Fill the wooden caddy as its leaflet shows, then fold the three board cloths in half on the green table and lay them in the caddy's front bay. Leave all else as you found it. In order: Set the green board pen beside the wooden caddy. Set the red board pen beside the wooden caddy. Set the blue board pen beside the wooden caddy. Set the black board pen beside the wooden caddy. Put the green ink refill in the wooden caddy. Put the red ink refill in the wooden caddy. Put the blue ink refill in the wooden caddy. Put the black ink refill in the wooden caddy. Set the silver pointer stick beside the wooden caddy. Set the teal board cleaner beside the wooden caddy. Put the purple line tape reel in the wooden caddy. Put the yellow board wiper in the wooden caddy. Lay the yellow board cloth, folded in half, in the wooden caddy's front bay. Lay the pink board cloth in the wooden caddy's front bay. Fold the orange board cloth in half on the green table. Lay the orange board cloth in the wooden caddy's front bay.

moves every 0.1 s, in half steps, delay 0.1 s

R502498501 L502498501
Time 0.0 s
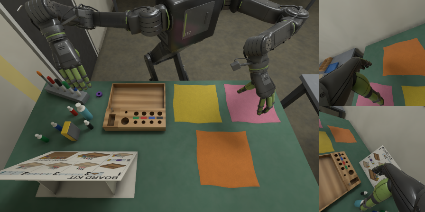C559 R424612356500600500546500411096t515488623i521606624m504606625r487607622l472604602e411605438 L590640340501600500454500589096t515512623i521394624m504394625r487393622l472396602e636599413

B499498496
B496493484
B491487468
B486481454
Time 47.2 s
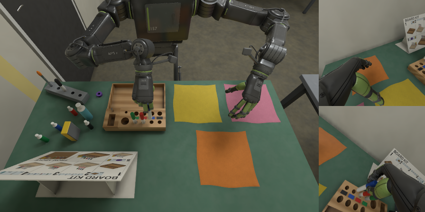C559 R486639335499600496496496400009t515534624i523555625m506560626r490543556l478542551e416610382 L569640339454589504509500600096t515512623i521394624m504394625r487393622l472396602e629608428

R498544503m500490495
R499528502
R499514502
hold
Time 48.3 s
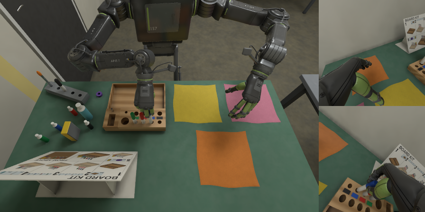C559 R486648335499600496496496400009t515534624i523555625m506560626r490543556l478542551e415616384 L569640339454589504509500600096t515512623i521394624m504394625r487393622l472396602e629608428

hold
R500500503
hold
R500502503
R502502504e501494498
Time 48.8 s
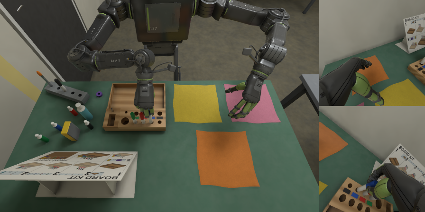C559 R486648335499600496496496400009t515534624i523555625m506560626r490543556l478542551e415617384 L569640339454589504509500600096t515512623i521394624m504394625r487393622l472396602e629608428

Ri499497499
R498500503
R496506502
R496510502
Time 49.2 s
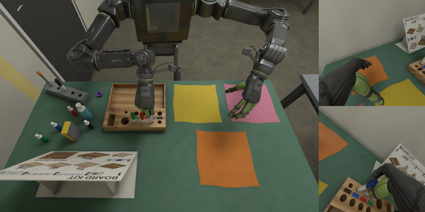C559 R487649335499600496496496400009t515534624i523555625m506560626r490543556l478542551e415616384 L569640339454589504509500600096t515512623i521394624m504394625r487393622l472396602e629608428

R498514503
R499516502
R499518502
R499518502
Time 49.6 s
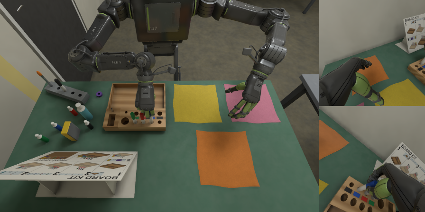C559 R486652335499600496496496400009t515534624i523555625m506560626r490543556l478542551e415617384 L569640339454589504509500600096t515512623i521394624m504394625r487393622l472396602e629608428

R498518503
R498518503
R499516502
R497512500
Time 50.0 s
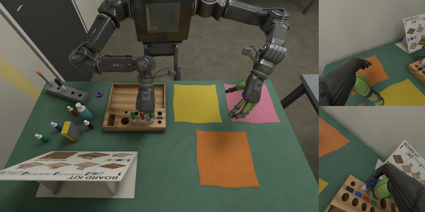C559 R487656335499600496496496400009t515534624i523555625m506560626r490543556l478542551e415620385 L569640339454589504509500600096t515512623i521394624m504394625r487393622l472396602e629608428

R499506502
R498502503
hold
hold
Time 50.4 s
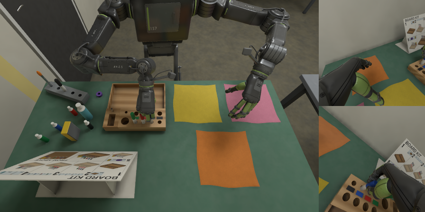C559 R487659335499600496496496400009t515534624i523555625m506560626r490543556l478542551e415621385 L569640339454589504509500600096t515512623i521394624m504394625r487393622l472396602e629608428

hold
Rt500507498i500499500m500494498
Rt499500500i500499500m500499500
Rt500498500i500502500m500502500
Rt500496500i500504500m500504500
